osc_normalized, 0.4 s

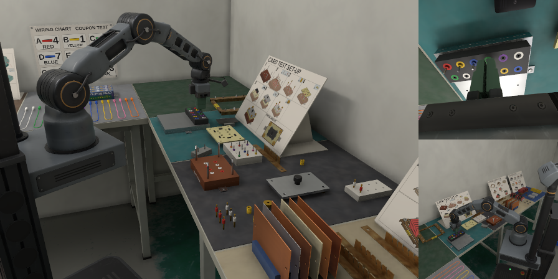R 638 51 78, 0 1 -100, -44 -90 -1, 2. Base. Camera -334 -1030 557, 63 67 -40, 73 -69 -1

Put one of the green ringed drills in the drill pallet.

[-0.001, -0.003, -0.064, 0.000, 0.000, 0.000, 1.00, 0.000, 0.000, 0.000]
